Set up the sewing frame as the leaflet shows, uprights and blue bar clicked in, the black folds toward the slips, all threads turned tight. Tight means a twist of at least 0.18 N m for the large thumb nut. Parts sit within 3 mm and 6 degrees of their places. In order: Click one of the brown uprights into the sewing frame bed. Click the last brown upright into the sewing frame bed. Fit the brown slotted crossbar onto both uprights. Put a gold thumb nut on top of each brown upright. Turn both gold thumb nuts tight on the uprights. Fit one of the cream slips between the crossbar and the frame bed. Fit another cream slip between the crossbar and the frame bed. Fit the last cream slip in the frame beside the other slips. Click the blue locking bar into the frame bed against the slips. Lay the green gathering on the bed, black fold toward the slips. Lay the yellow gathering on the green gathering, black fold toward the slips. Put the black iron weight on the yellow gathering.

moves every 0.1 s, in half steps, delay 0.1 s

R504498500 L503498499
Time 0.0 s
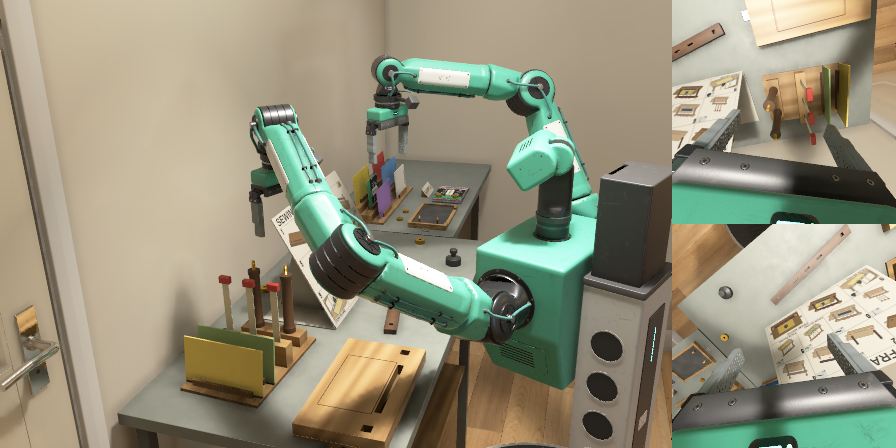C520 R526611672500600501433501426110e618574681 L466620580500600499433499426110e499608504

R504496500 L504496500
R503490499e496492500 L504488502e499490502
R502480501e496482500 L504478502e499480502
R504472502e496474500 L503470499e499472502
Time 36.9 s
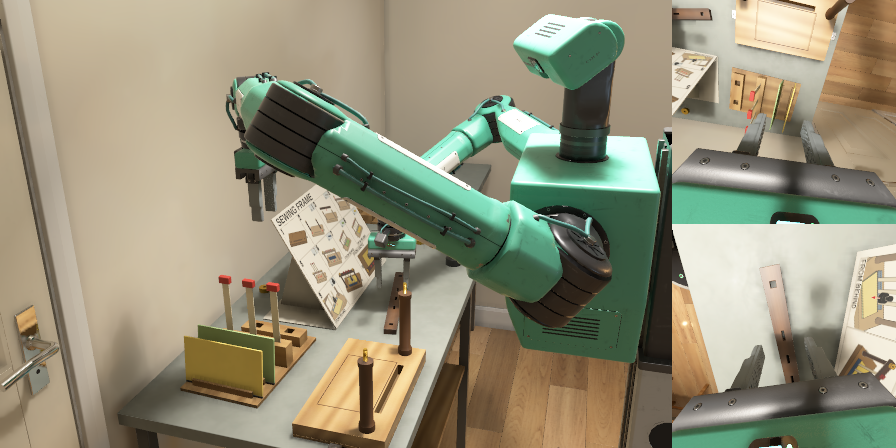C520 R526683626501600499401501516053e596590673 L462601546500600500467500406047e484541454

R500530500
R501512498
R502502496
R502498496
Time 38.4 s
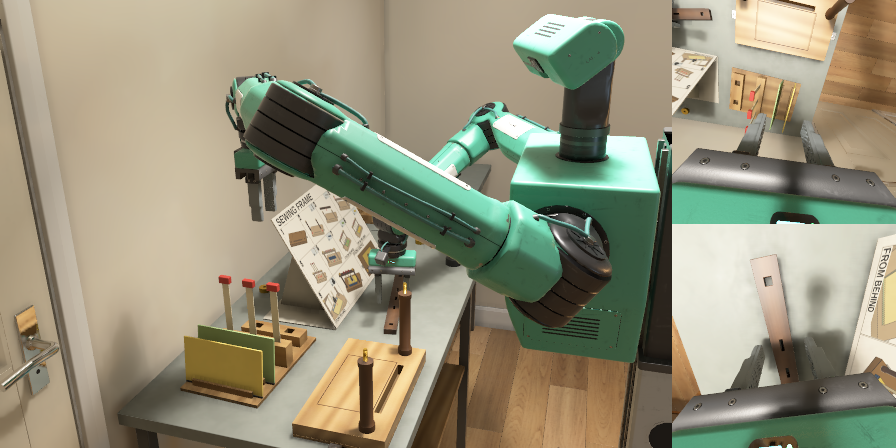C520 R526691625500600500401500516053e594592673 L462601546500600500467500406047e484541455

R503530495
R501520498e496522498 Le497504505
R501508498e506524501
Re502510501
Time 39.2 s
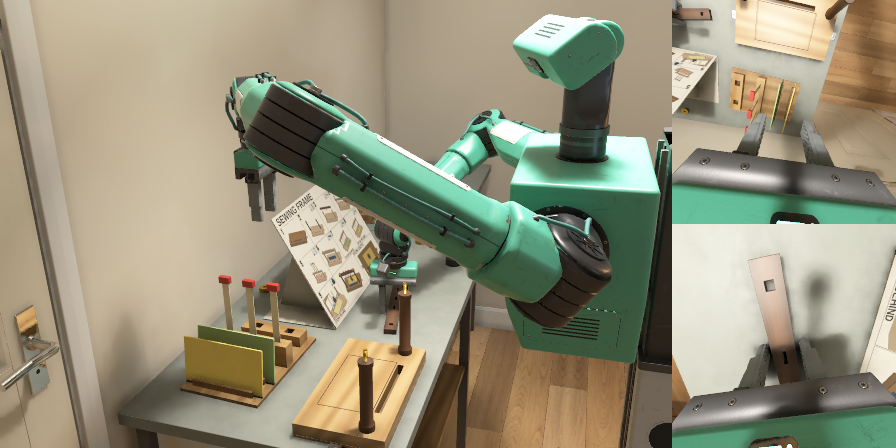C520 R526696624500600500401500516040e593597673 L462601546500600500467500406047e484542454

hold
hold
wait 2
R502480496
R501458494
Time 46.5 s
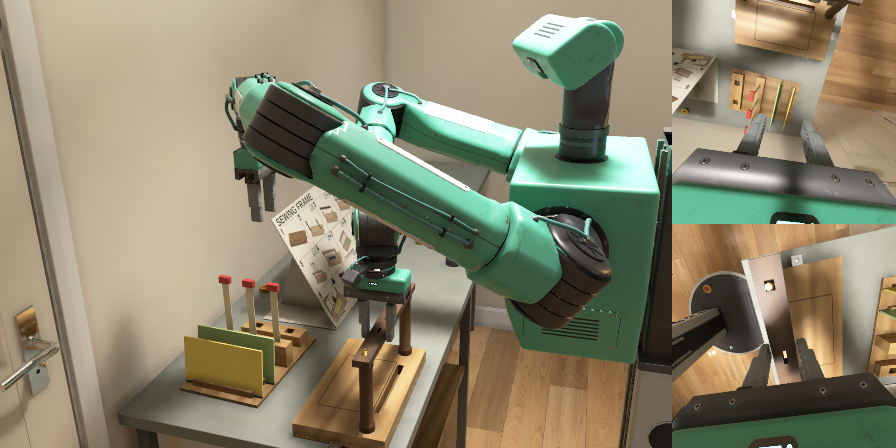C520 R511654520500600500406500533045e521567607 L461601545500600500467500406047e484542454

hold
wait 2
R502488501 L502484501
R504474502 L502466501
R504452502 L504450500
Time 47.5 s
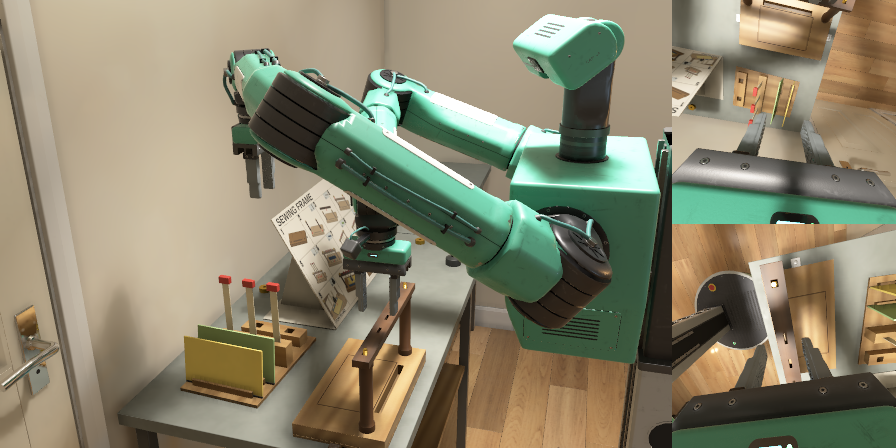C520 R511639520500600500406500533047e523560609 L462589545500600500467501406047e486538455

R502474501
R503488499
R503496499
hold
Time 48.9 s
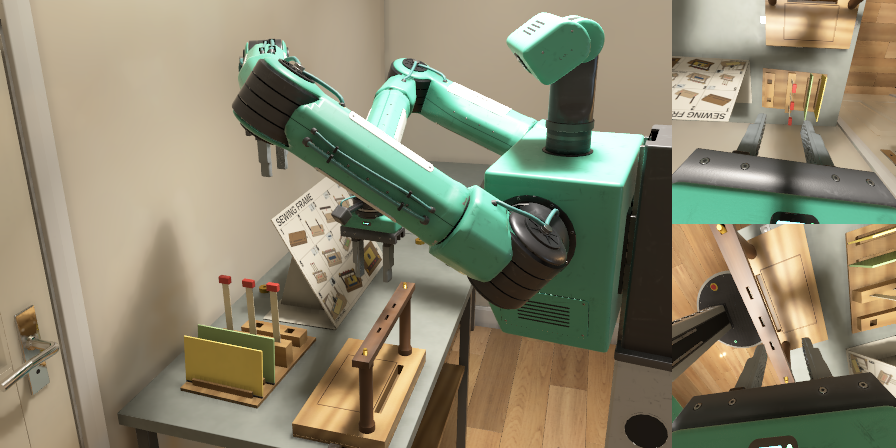C520 R510634546501600500413500549047e537557629 L466589580501600500451501413047e478537482

B520473427
B519474428
B518475432
B517477438
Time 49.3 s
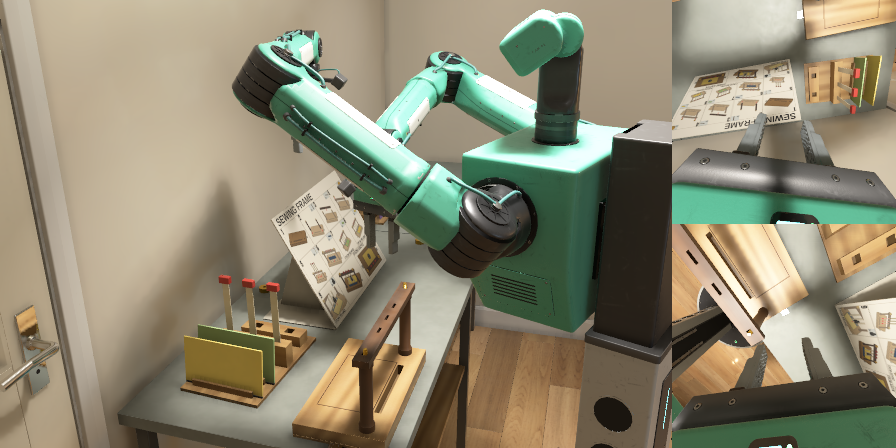C520 R517634580501600500426500567047e561557655 L481589623501600500434500425047e471537524

B515481448
B512486459
B507491474
B503496488
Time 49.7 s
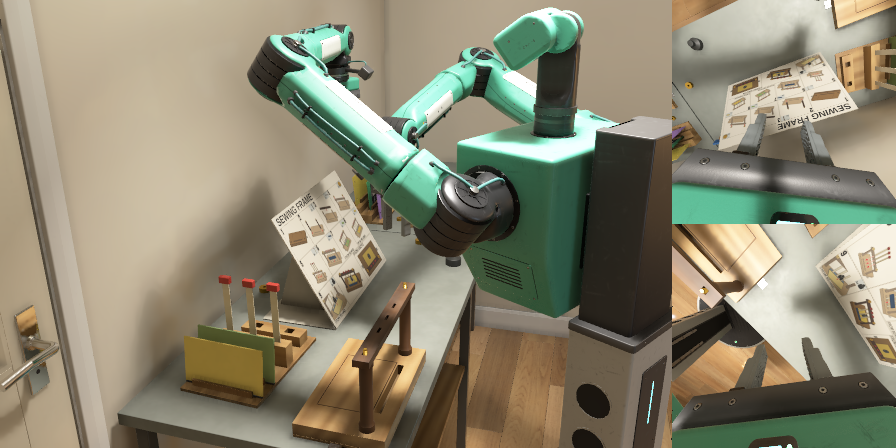C520 R527634603500600500436501577047e585557672 L498589651500600500423500436047e473537559

hold
hold
hold
hold
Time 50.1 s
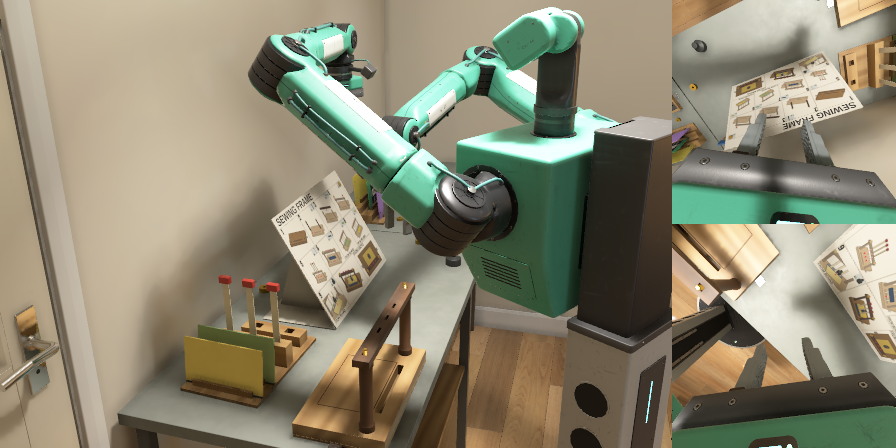C520 R527634603500600500437500577047e585557672 L498588650501600500423501437047e473537560

hold
hold
hold
hold
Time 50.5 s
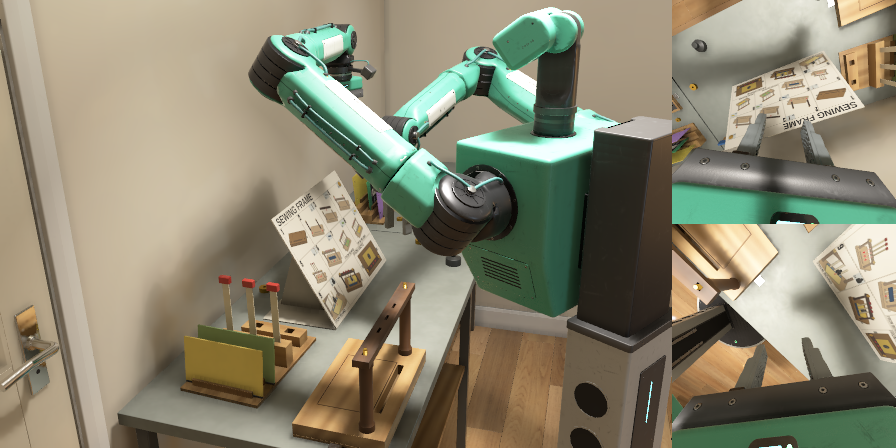C520 R527634603501600500437500578047e585557672 L498589651501600500423500437047e473537560

hold
R506504519500498500500 L486502497
R510510541500496500500 L462506494502502501500
R515518575500492500500 L427512489504504502500
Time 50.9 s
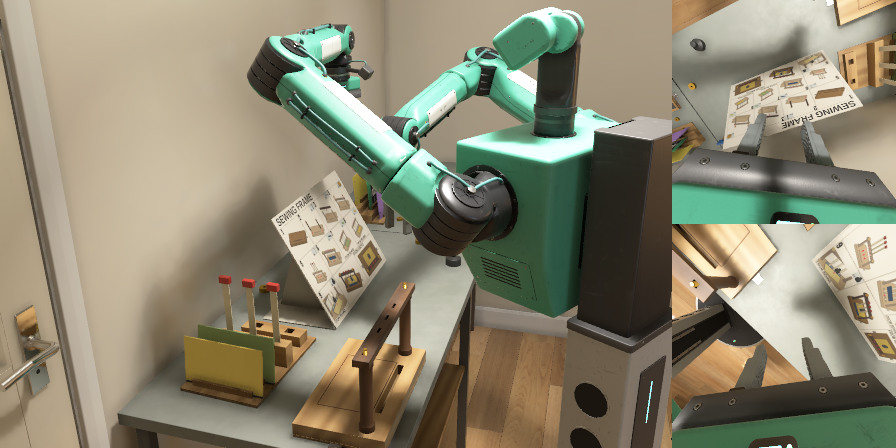C520 R527635606501600500436500577047e586558673 L495589650500600500423501437047e473538560

R520526605500488500500 L397516485506506505500e465526468
R524530625500486500500 L379522481508508506500e462528460
R525530630499482502500 L375526476510512507500e461532458
R525530630501480503500 L376530470512514508500e459538452
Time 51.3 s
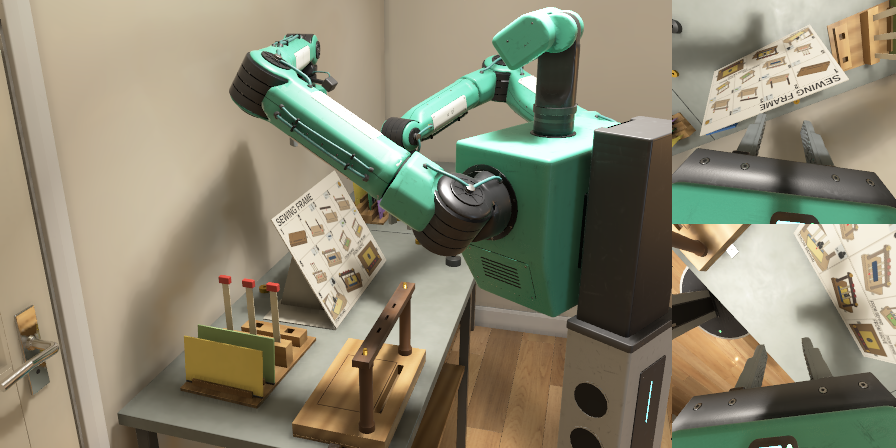C520 R532641629501600500429501570047e600564684 L472594647498600505419501441047e465543552

R524530627502480501500 L382538466513514509500e459542448
R524530627503478499500 L391552462515516510500e459548440
R524532627500474500500 L402562459518520509500e461552432
R524534627502472501500 L421574457520522508500
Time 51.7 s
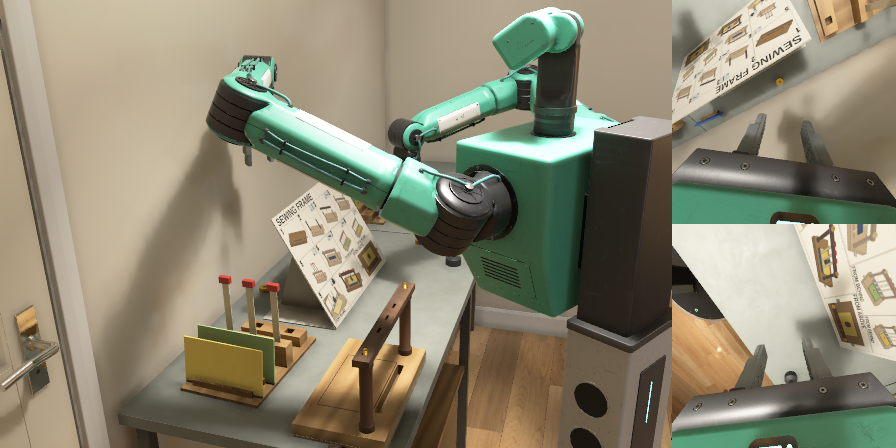C520 R537648658501600500418501558047e619572693 L447604641493598517413502451047e456551539

R524536627502472501500e554530514 L439580457520520508500
R524536625502470501500e540526509 L459584461519520507500
R524538625502468501500 L474586464519520507500
R525542626502466501500 L484588469520520506500
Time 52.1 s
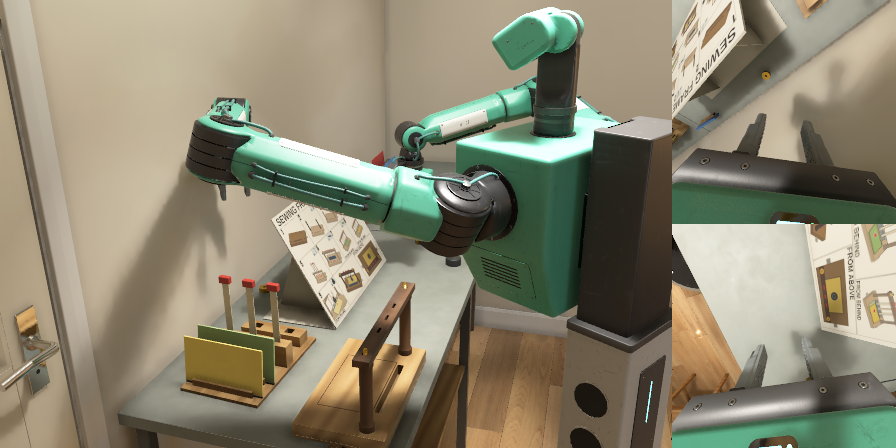C520 R543656686500600500408500538047e632578696 L434622632492594532406503467047e449564523

R525542623502464501500 L492588476518518505500e489554452
R524544620502460501500 L500590482518518505500e491552464
R522548615502458501500 L508588488519518503500e493550474
R521552612502456501500 L513588493517518502500e495546479
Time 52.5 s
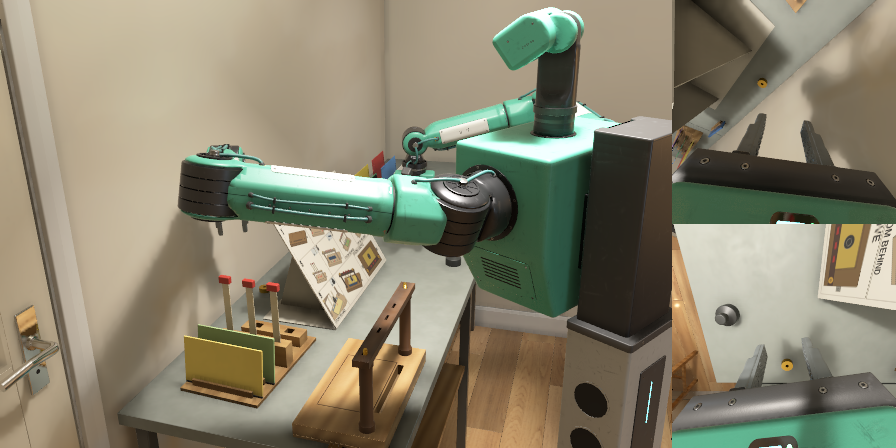C520 R549668716501600500400501507047e638588698 L432644627495588548402504483047e445579509

R519552607502454501500 L515584501515516501500e495546493
R516554591501452503500 L518582514515516501500e494548512
R514556577501452503500 L519582523515516501500e493546526
R507552551502458501500 L520576535513514500500e494542538
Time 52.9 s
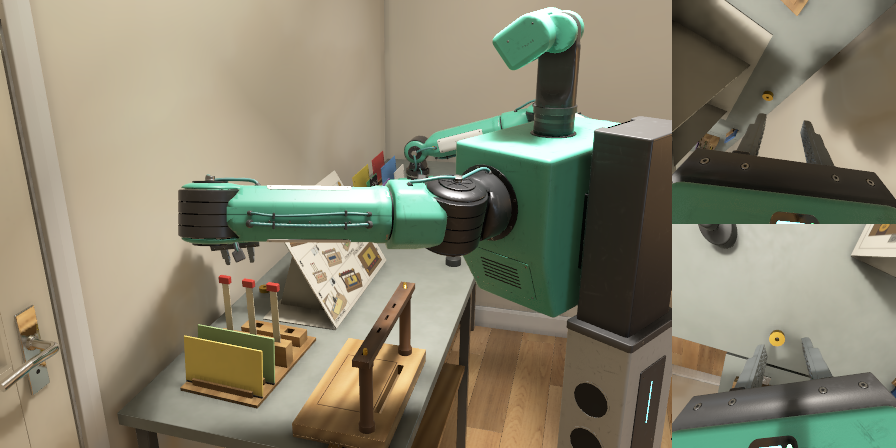C520 R553679734500600499403500476047e636595698 L435661629500582557400504494047e445586508

R503544529504466502500 L519568546512510499500e495538554
R502534510502482501500 L518562557507506499500
R501522503502494501500 L516552560
R499512497 L514544557502502501500
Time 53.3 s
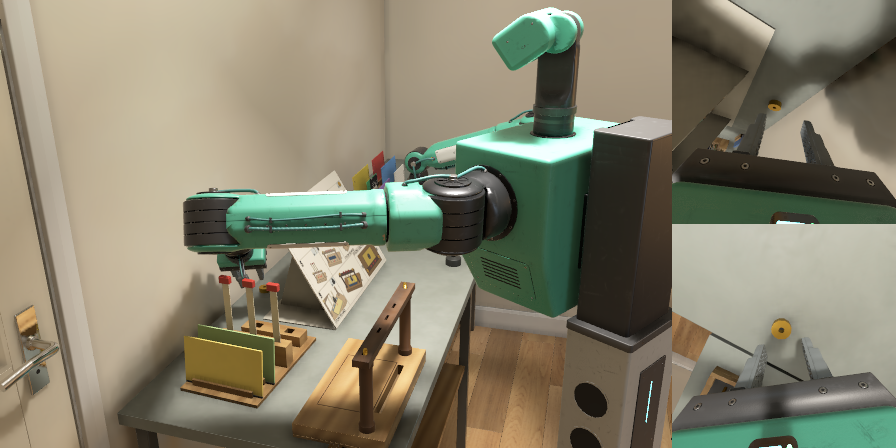C520 R554688741500600499409500458047e632601697 L439676640505578562400506501047e444595519

L511538548
L507526530
L506514519
L504504509
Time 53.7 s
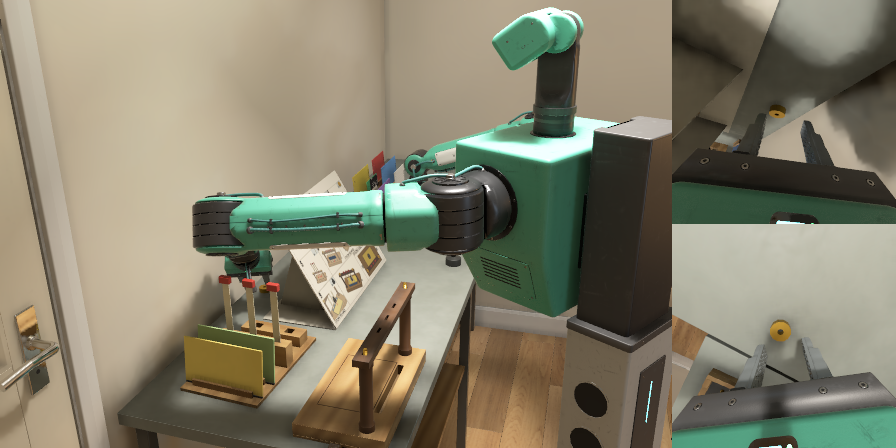C520 R554689740500600500410500457047e632602697 L441684650505578563400505502047e445601531

R503498499
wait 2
L501498498
hold
R500498496
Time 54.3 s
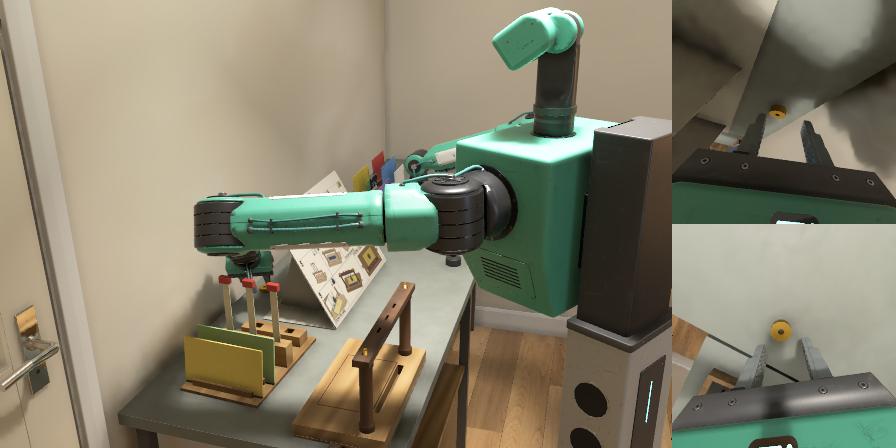C520 R554689741500600500410500457047e632602697 L441685651505578563400505502047e445601532

R500496496
hold
hold
hold
R508510488 L505506512
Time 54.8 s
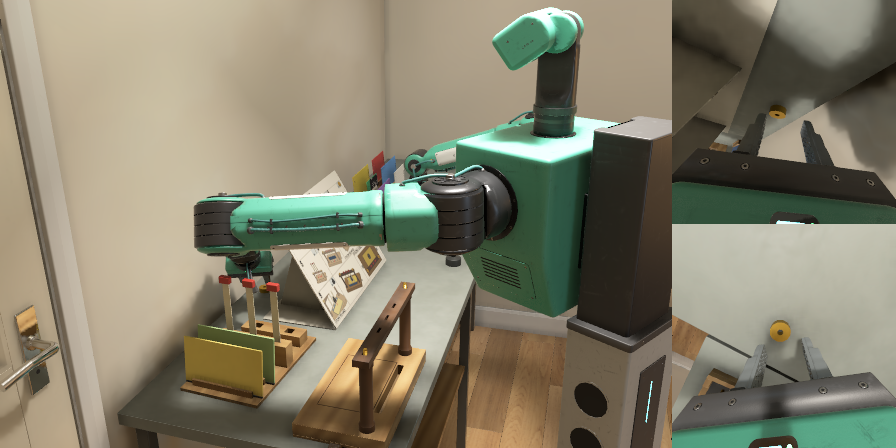C520 R554689740500600500410500457047e632602697 L441685651505578563400505502047e445601532

R514522482501502498493 L510514525
R514532487 L512516529
R506532492500500500500 L508512524500500500497
R503522495 L506512519
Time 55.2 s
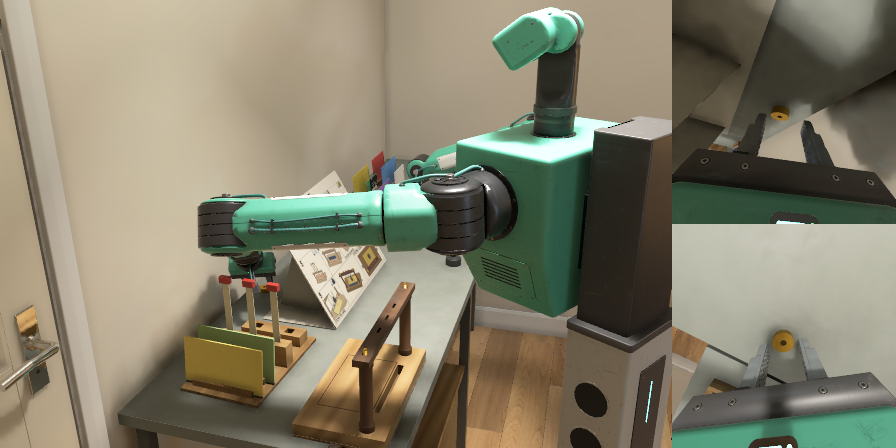C520 R556694738500600500409501458040e633603697 L442687655505578563400505502047e446603536

L505512516500500500497e507508530
R501498498 L505512516e508506529
L505510516e508512524
L506512514e507520526
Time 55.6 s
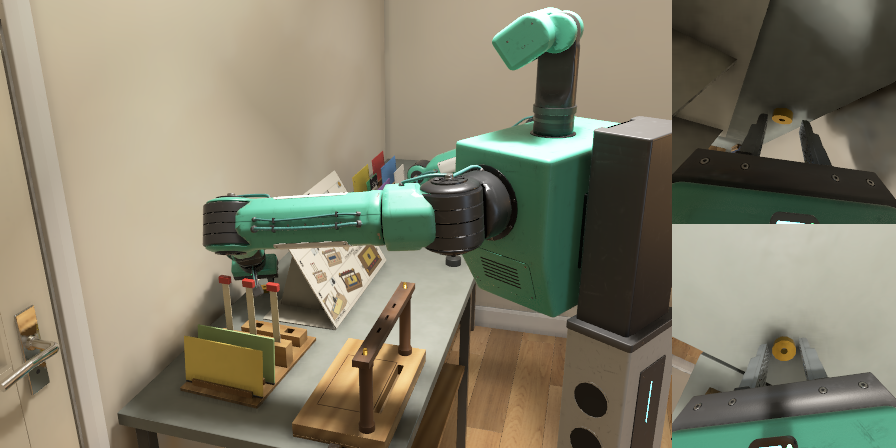C520 R556697737500600500409500458040e633605697 L443691659506578562400506502043e447604541

L504512513e507520522
L504508509
L503502504
L502498501
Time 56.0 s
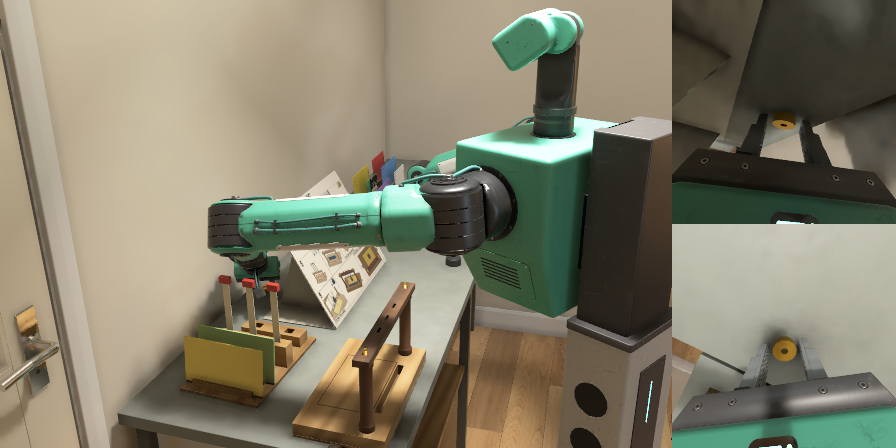C520 R556697738500600500409500458040e633605697 L444693662506578562400506502043e448607545

hold
hold
R501498498500500500461 L501498498500500500460
L501498498500500500460
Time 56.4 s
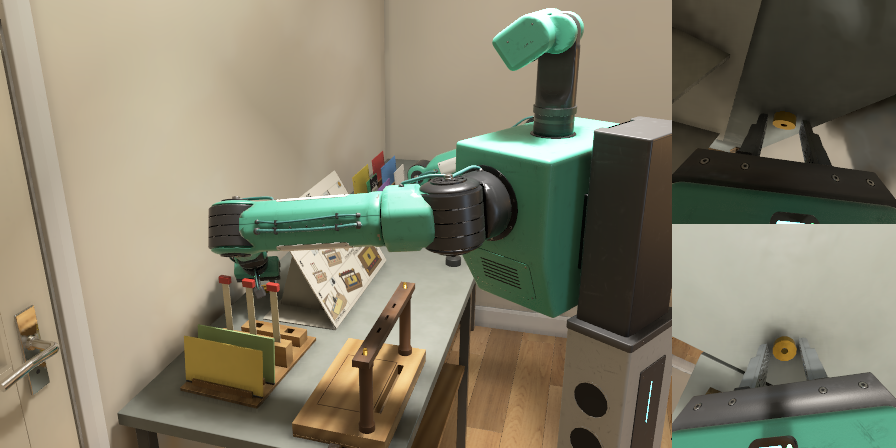C520 R556697738500600500409500458038e633605697 L444694663506578562400506502043e448607545

L501498498499500502463
hold
hold
hold
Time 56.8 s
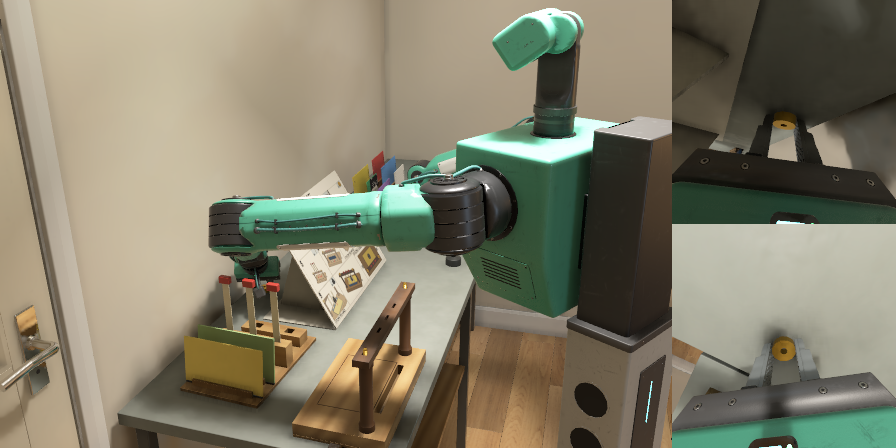C520 R556697737500600500409500458028e633605697 L443694663505578562400505502028e448607546

hold
L502498496
hold
L500498496
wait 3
R501484498 L502492492
